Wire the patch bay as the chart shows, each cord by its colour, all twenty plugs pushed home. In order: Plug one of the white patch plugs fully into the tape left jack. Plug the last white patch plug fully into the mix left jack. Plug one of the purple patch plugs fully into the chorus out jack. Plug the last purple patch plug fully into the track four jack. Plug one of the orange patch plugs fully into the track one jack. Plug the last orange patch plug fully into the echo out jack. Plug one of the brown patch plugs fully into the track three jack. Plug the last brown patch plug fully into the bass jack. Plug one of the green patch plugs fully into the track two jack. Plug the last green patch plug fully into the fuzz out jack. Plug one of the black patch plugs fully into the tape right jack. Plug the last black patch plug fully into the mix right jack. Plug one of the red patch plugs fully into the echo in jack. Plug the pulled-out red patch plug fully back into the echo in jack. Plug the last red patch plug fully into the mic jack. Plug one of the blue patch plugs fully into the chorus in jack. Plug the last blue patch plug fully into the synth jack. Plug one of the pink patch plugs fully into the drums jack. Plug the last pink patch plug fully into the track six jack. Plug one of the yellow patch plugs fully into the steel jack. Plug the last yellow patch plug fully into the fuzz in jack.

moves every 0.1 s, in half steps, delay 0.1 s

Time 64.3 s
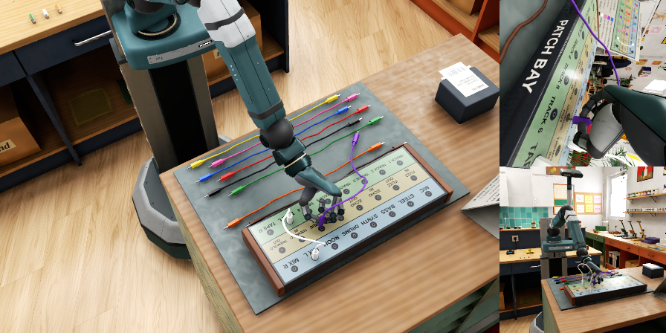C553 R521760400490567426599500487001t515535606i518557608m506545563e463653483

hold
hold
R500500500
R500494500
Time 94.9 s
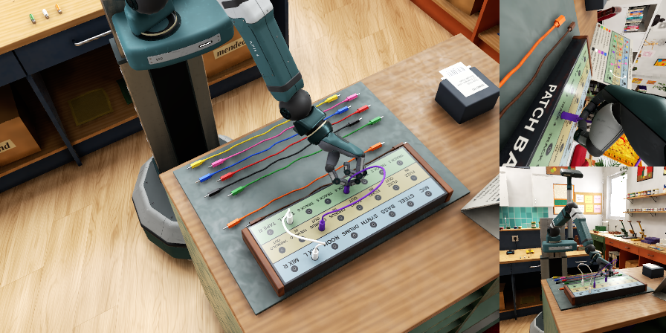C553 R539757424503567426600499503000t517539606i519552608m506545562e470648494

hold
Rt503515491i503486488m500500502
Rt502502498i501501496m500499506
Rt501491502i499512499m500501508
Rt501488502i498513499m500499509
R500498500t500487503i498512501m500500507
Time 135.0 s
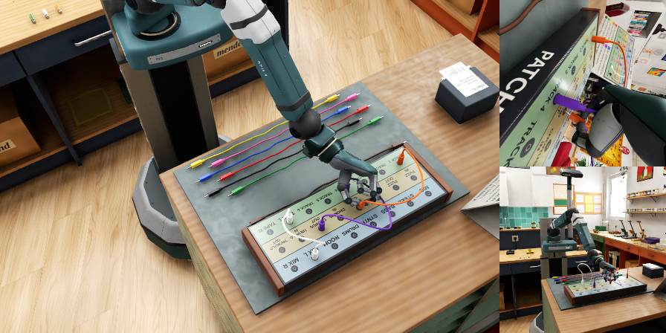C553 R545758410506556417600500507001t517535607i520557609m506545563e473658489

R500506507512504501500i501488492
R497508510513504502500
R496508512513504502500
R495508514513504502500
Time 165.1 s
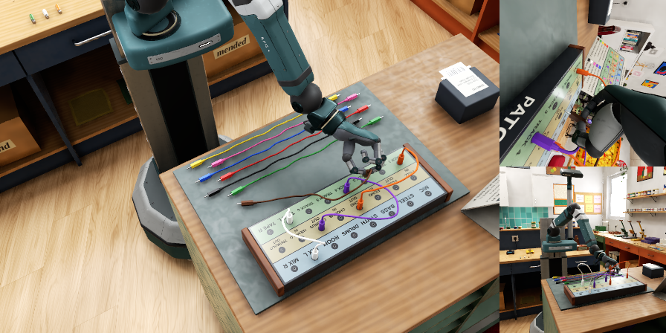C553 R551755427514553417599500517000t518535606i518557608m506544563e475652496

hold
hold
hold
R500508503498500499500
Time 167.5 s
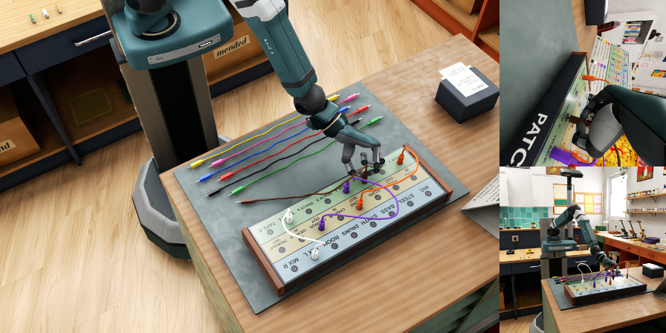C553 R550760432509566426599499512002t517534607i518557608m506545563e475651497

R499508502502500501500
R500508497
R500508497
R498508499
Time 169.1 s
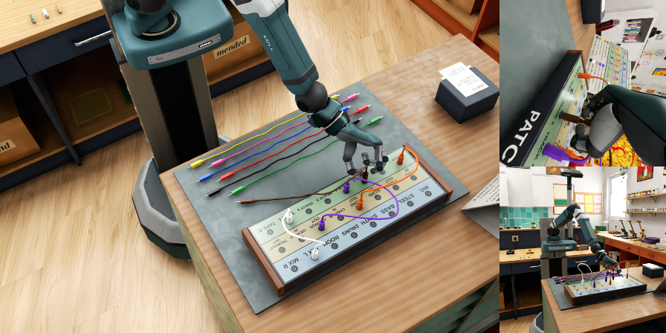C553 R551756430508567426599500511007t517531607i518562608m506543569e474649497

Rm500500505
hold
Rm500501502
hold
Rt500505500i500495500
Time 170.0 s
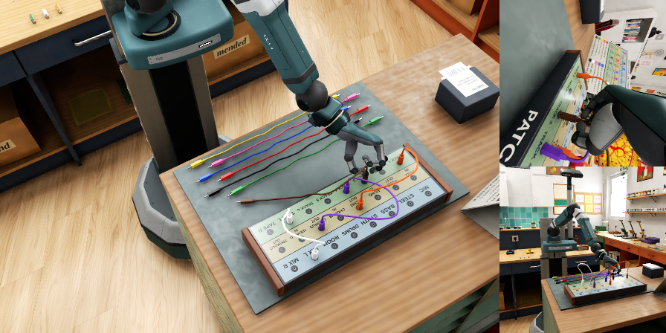C553 R551756430508567426599500511000t517536607i519556608m507544574e474649498

R500504500t501502500i501495500
R500506500t501497500i501495500
R500506500t501502498i501496498
R498506499t502513493i503488492m500500498
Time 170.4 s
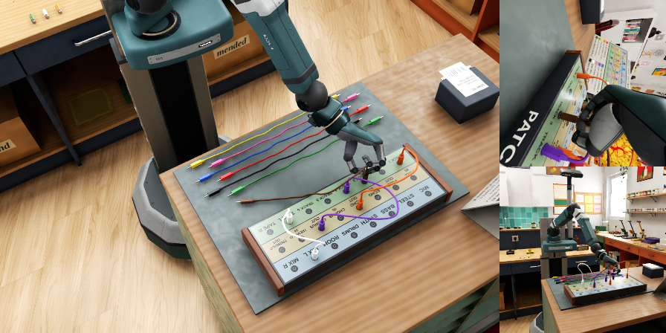C553 R551756430509567426599500511000t518535606i519552608m507544574e474650498

Rt503522487i504482486m500500497
Rt503523485i505480484m500500497
Rt503523485m500500497
Rm500500497
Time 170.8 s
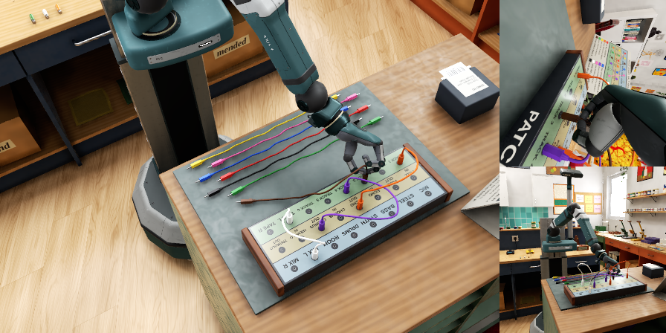C553 R551756430509567426599499511000t518538605i519552608m507544570e474650497

R499504502i505480484m500500497
Rm500500497
hold
Rt503522485m500500497
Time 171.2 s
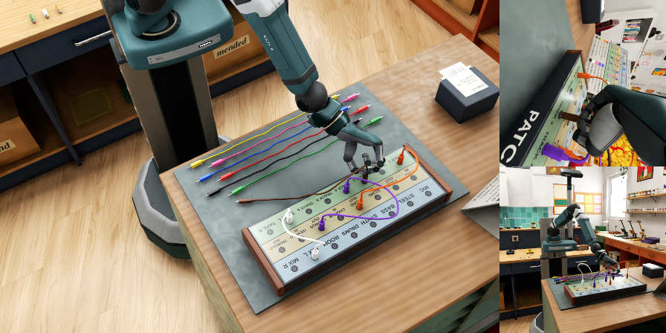C553 R551756430509567426599499511000t518538605i519552608m507545567e474650497

hold
Ri505479483m500500497
hold
hold
R500506500
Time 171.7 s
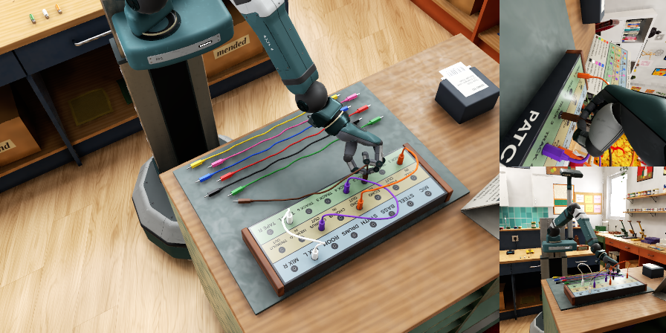C553 R551756430509567426599499511000t518538605i519552608m507545564e474650497

R498508499
R498512499
R498516499
R496520499502500501500
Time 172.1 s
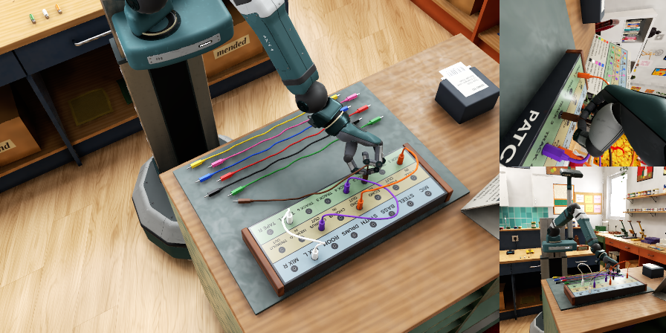C553 R551757430509566426599499511000t517538605i519552607m507544564e475650497

R496522499
R496524499
R493524500
R493518500
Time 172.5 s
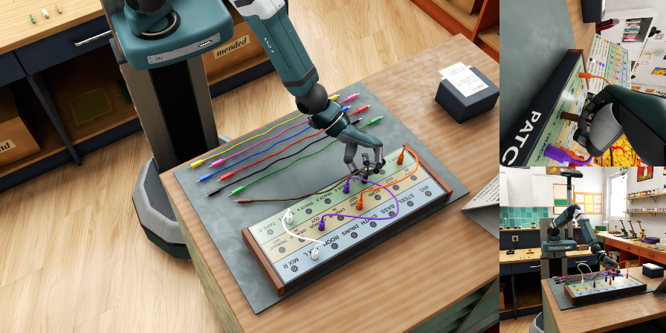C553 R551758430509567426599499511000t517539604i519552607m507544564e475651497

hold
R498508503
R498498503
R498496503
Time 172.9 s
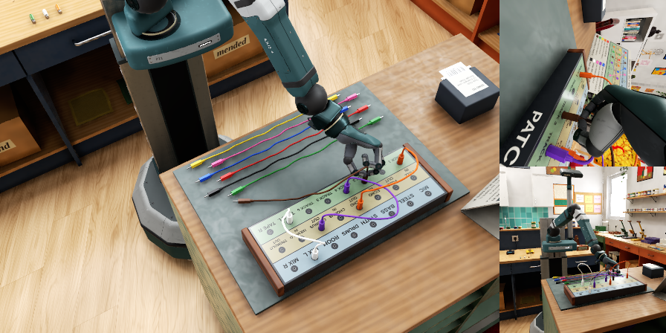C553 R551758430509567426599499511000t517538605i519552607m507544564e475651497

hold
hold
hold
R499498502t503520488i504481486
Rt502510495i502493494m500500502
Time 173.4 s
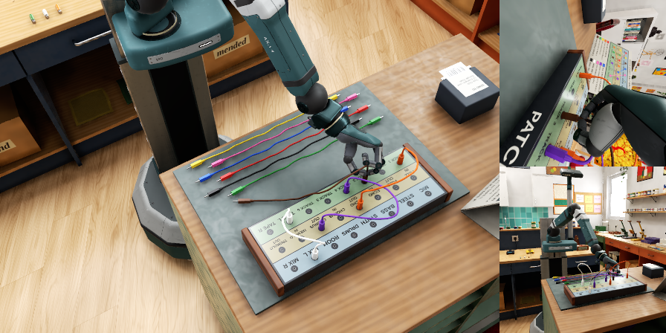C553 R551757430508567426599500511000t517539605i519552607m507544564e475651497

Rt500495500i499508499m500499504
Rt500489502i498515500m499499509
Rt500488502i498515500
Rt500491502i499509501
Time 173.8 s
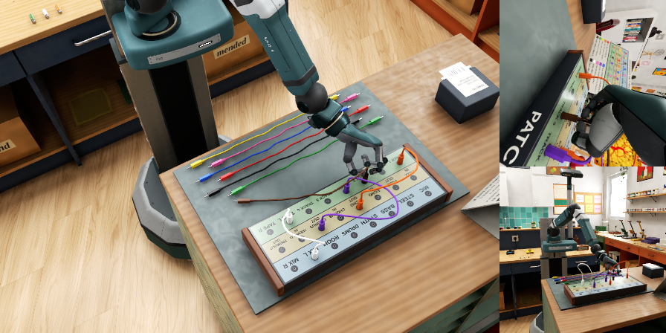C553 R551757430508567426599500511010t517530607i518565607m506543571e475650497

Rt500497500m500500503
R498500499i500499500
Rm500501502
Rm500501502
R500498500
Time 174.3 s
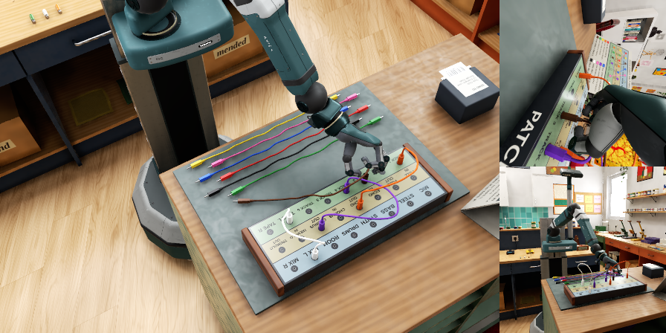C553 R551757430508567426599500511014t517526607i517567607m506544574e475650497

R500496503
R499488509
R498478516500498500500
R497460525500496500500m500500499
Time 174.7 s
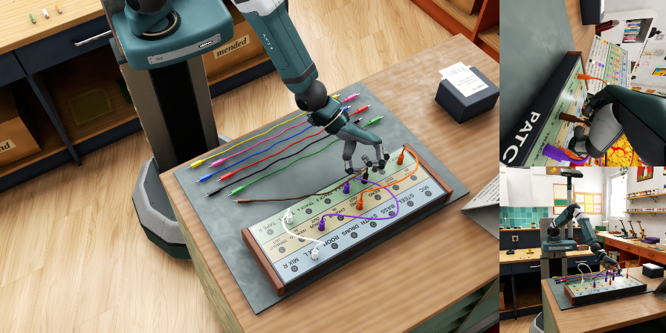C553 R550755432509567426599500512014t517526607i517567607m506544575e474648499

R496442529500496500500
R486436534500496500500
R464452541500498503500
R441464549501498506500
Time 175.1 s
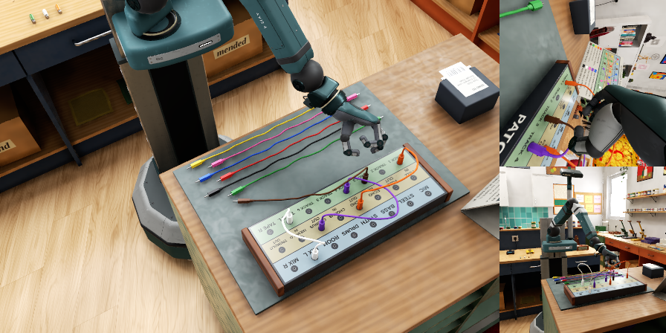C553 R547743440510567426599500514014t517527607i517567607m506544574e468637505

R421462559501496508500
R408460560503494520500
R400464547507488539500
R403476522511484557500
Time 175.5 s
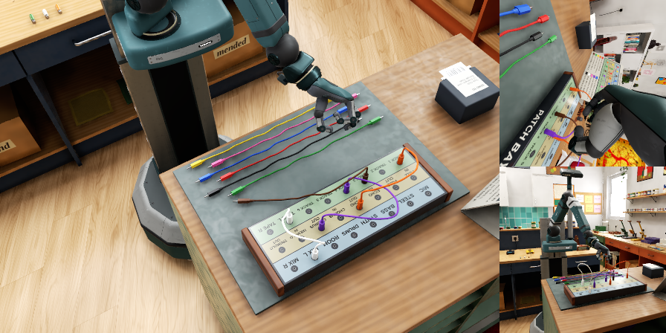C553 R529735452504569428597515519014t517527607i517567607m506544574e455624514

R417490493516478568500
R431498473522472572500
R439502462530470572500
R441504458536468567500
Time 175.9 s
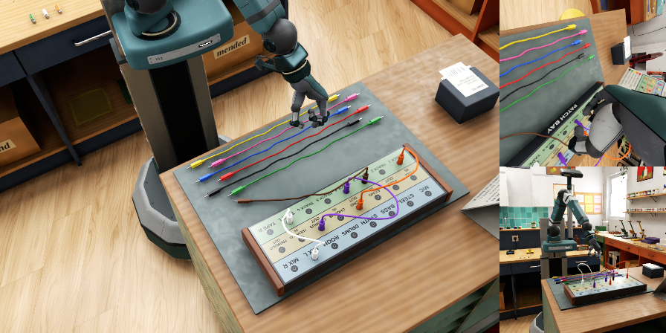C553 R513735449481575437574553541014t517527607i517567607m506544574e452623513

R441506456541466563500
R440510453548464556500
R441514451555464551500
R443520452561466545500
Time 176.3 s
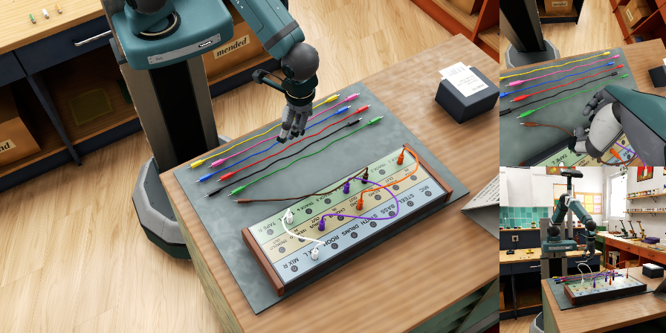C553 R500736441463581455534557575014t517527607i517567607m506544574e459636498

R446528455566468539500
R451546458569470531500
R459572464567474523500
R470594474557482516500
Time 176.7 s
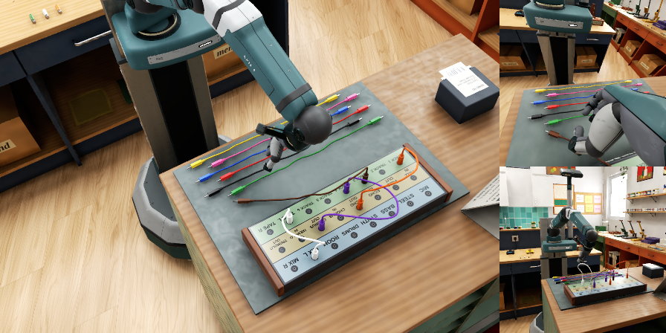C553 R487748432450586490504513599014t517527607i517567607m506544574e466666478

R485604490535490510500
R497600500517494504500
R502578504509496501500
R503554502
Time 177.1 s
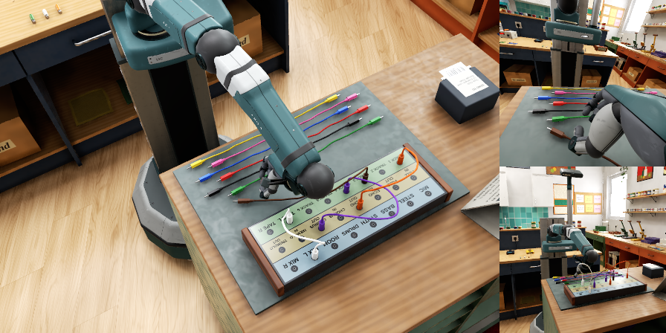C553 R486765431447585499499501600014t517527607i517567607m506544574e468694472

R502526501
R500508503500500500500
hold
hold
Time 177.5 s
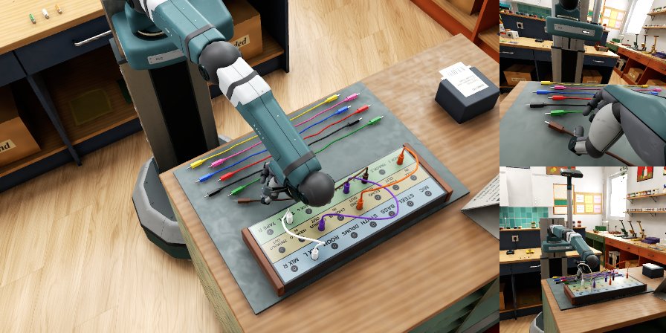C553 R486768432447585499499500600014t517527607i517567607m506544574e468698472

R482500495501496491500t500501499i500499500
R464502492501492481500t500504499i500497499m500500498
R454502489500490476500t500502499i500499499m500500499
R457504492501490478500t500500501i500500501m500500501
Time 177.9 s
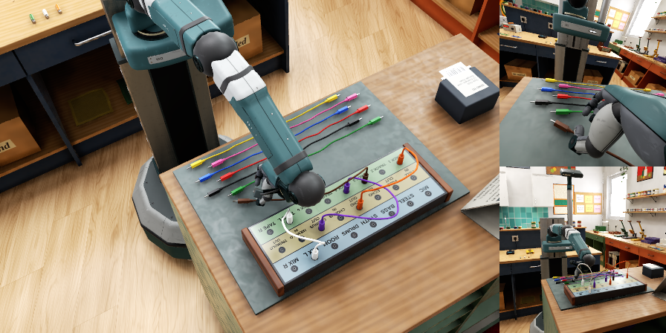C553 R481769430457590498494500600010t517529606i518565607m506544573e464686471

R475514494500492486500t500499501i500501501m500500501
R491526499m500500501
R496534499500500500500
R493538500
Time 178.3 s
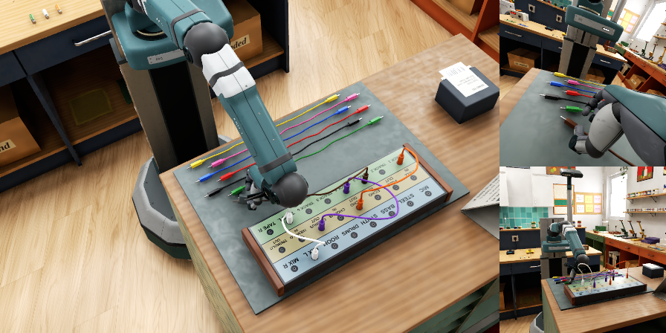C553 R477774429463593497491500600012t517528607i518566608m506544574e462684469

R491532499500502500500
R496524499
R499514502
R500508500
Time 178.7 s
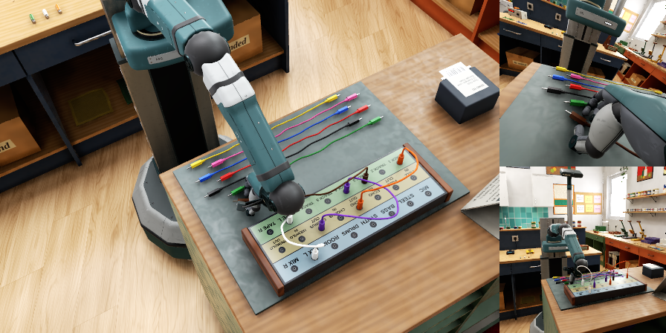C553 R476779429463593497492500600012t517528607i518566608m506544574e462688469

hold
hold
Rt500499500
hold
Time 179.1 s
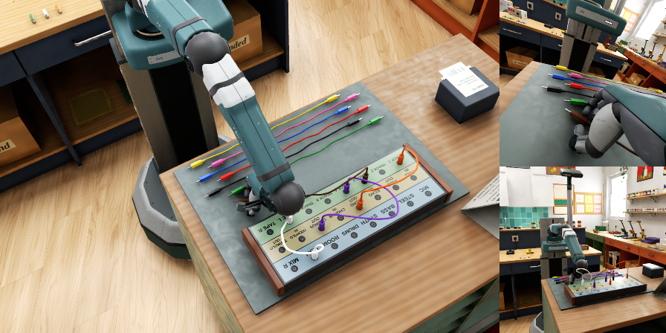C553 R476779429463593497492500600012t518528606i518566608m506544574e462688469

hold
hold
hold
Rt500504500i500495500
R500502500
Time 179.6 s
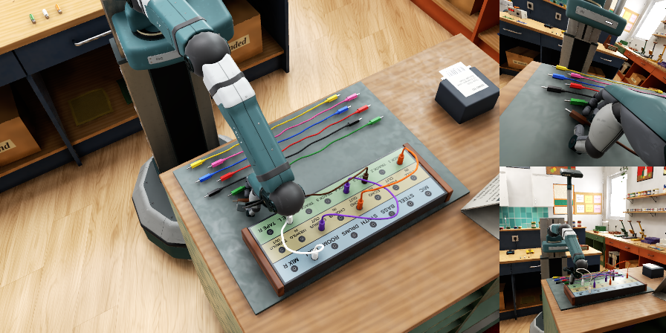C553 R476779429463593497492500600012t518528606i518566608m506544574e462688469

Rt500504500i500495500
Ri501495500
Rt500502500i501495500
Rt500502500i501495500
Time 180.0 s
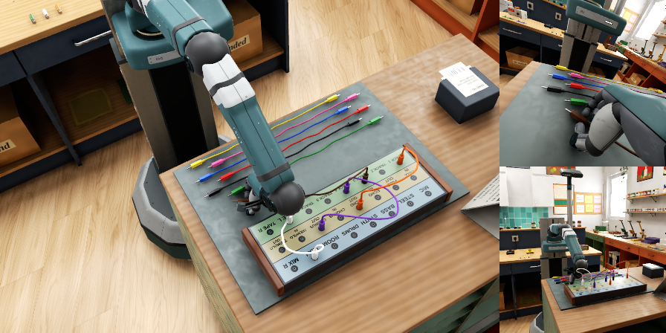C553 R476779429463593497492500600004t518532606i518559608m506544574e462688469

Rt500499500i500499500
Rt500502499i500497498m500500499
Rt500507497i501493496m500500497
Rt501510496i502491495
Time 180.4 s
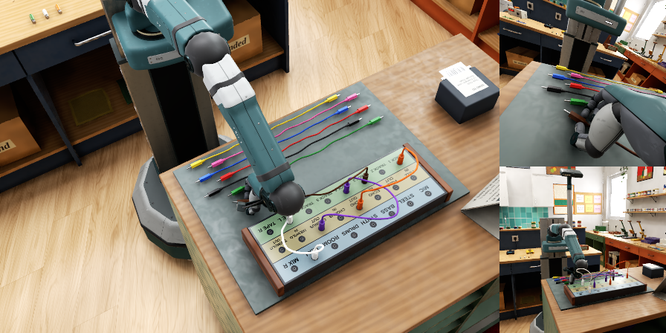C553 R476780429463593497492500600003t518533606i519558607m506544574e462688469

Rt500507497i501493497m500500497
Rt501507496i501493496m500500497
R500502500t501508496m500500497
Rt501510496i502490496m500500497
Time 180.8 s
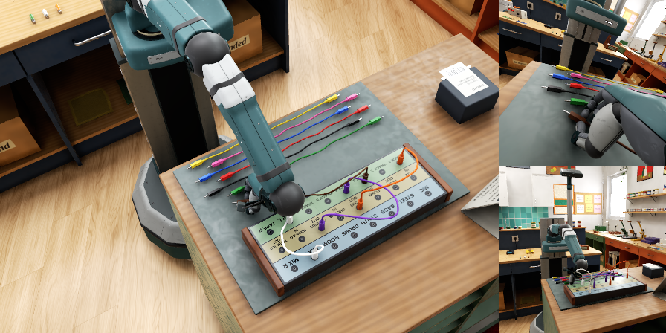C553 R476780429463593497492500600001t518535605i519557607m506544569e462688469

R500500500i502490495m500500497
R499496502
R499490502m500500497
R500478500
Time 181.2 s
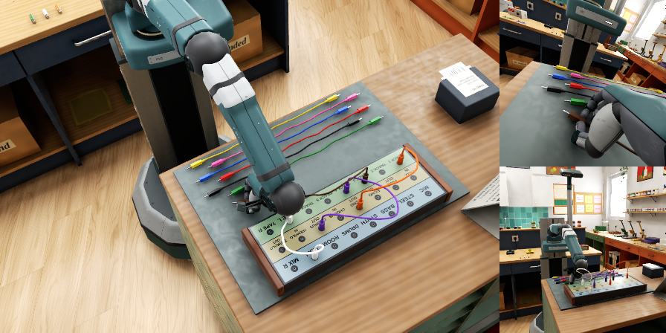C553 R476779429463593497492500600001t518535606i519556607m506544566e462687469

R500470500t501508496i501492496m500500497
R500478500t501505498i501495498m500501498
Rt501504498i501496498
Rm500501499
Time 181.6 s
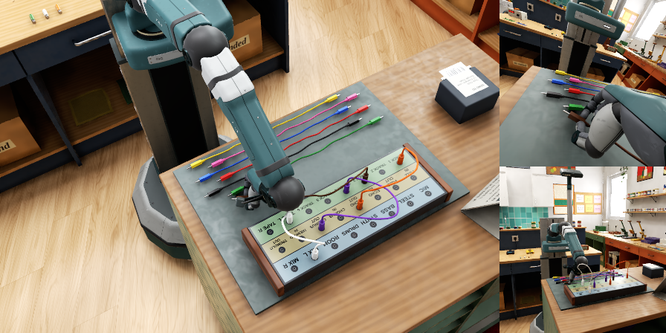C553 R476775429463593497492500600001t518534606i519557608m506544563e461684469

hold
R500494500497502500500t500504498
R500466500493504500500
R499434502486506500500
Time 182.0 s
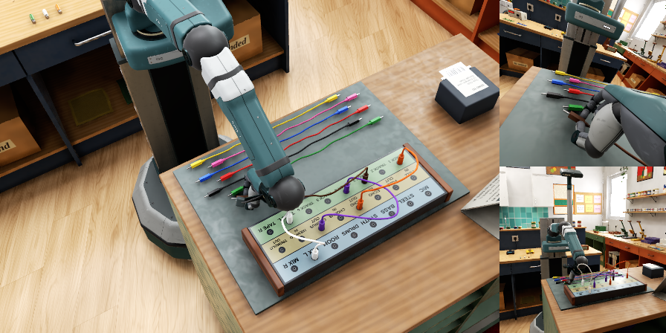C553 R476772429463593495494502600001t518534606i519557608m506545562e461680470

R500402503480510498500
R502386504471516496500
R514384512456522493500
R525394523445528488500t501505497i501494497
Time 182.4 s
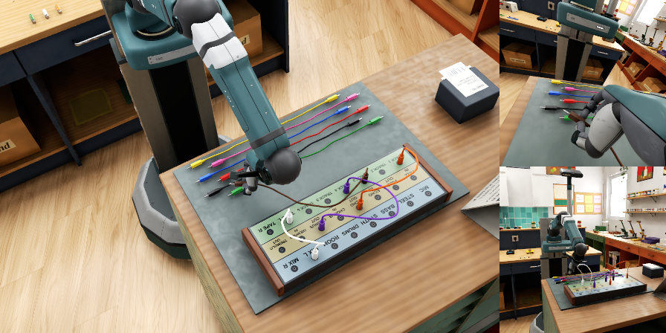C553 R477753429464591482503520598001t518534606i519557608m506545562e457653479

R539418532441532480500t501507497i501493496
R547444533440534474500t501508496i501492496
R552466534444536468500t501509496i502491495
R552478534447536460500t501510495
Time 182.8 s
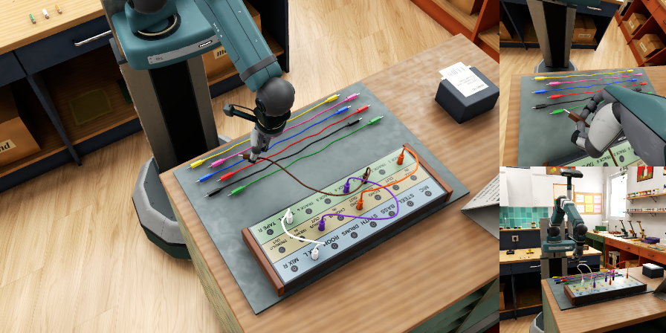C553 R486737435469582452530556577001t518535606i519556608m506545562e451630499

R555488536452536454500
R559492537456536447500t501511495i501489494
R565496536463534442500i500489494
R569498531468530438500
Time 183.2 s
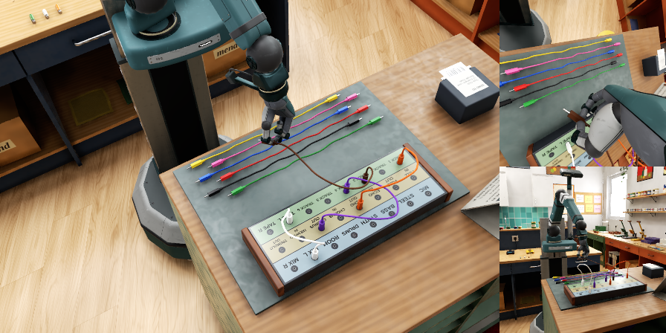C553 R500734442482570431572557539001t518534607i525555608m506545562e445621513

R580500522473528434500
R593502507479524433500
R609506481485518438500
R619510457490512449500
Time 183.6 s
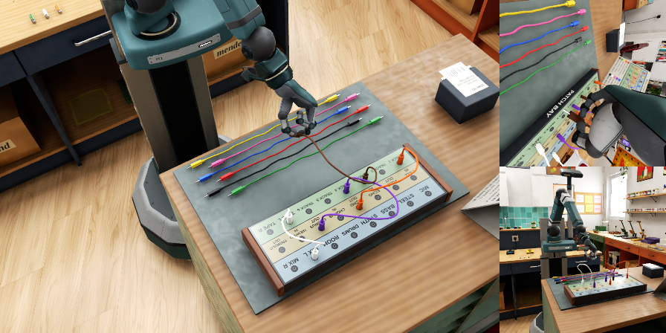C553 R515734443498564423595526519001t517535607i522556608m506545562e451623513

R619514435493508465500t503512493
R616516423497504480500
R612518415498502489500
R608522412497500493500
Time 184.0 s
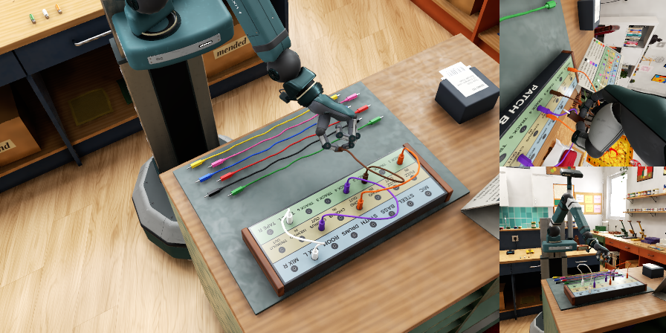C553 R542736427507560421599504512001t518535606i522556609m506545562e464636502

R604532412497502493500
R594542415497502493500
R570558429498502496500
R543568447498502499500t501512494i499489493
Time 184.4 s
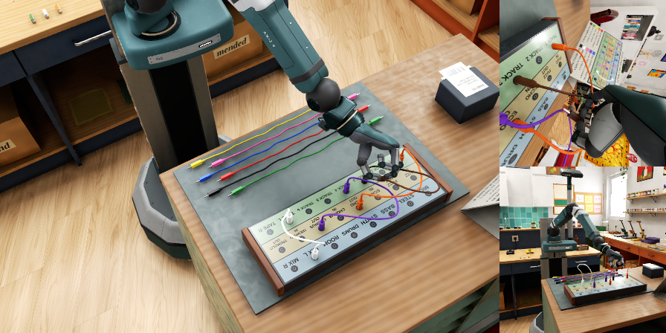C553 R560742411508560420599500510001t518535606i522556609m506545562e475656492

R520564465
R508552479
R501530491498500499500
R500512497t501508496i497492495
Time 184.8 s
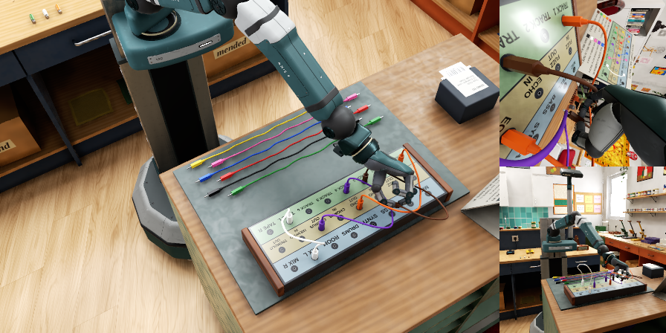C553 R564754404508559420600500509001t518535607i523556609m506545562e478667488

Rt501505498i497494497
hold
hold
Rt500506497
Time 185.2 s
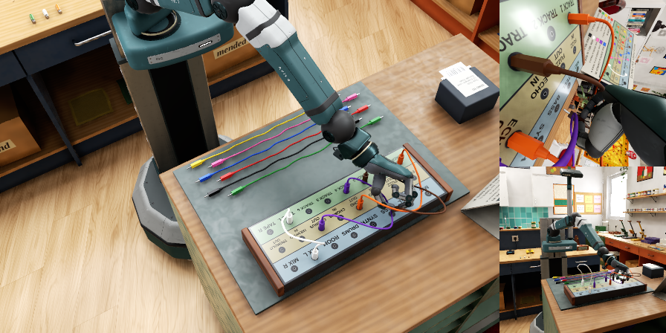C553 R564754404508559420600500509001t518534607i519556609m506545562e478668488

hold
hold
R500502500
R501508498490496500500
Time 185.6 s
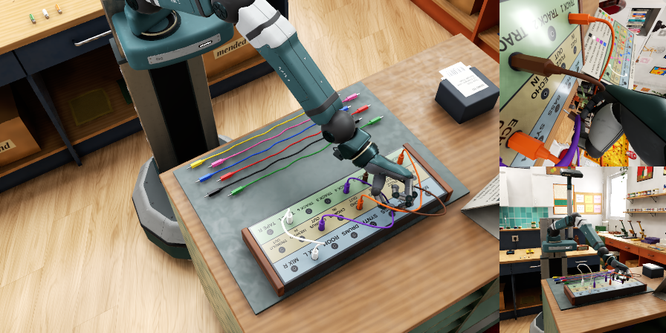C553 R564754404508559420600500509001t517534607i519556609m506545562e478668488

R501516498481492499500
R503516500
R502512501496498499500
R499506502
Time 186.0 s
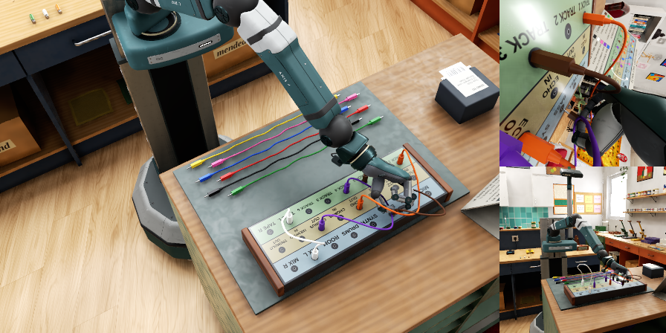C553 R564757404511552415599500513001t517534607i519556609m506545562e479671488

R499506502
hold
hold
hold
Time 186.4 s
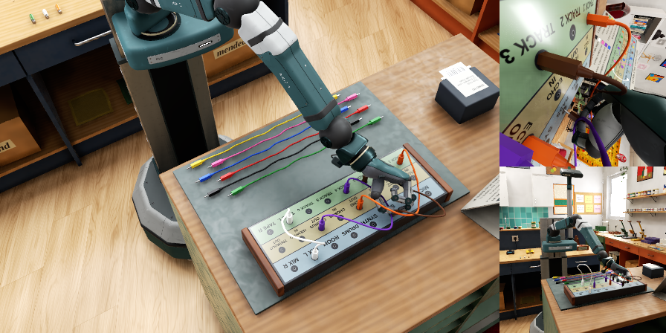C553 R564758404511552415599500513001t517534607i519556609m506545562e479671488

hold
Rt501507497i500493496
Rt501506497
hold
hold
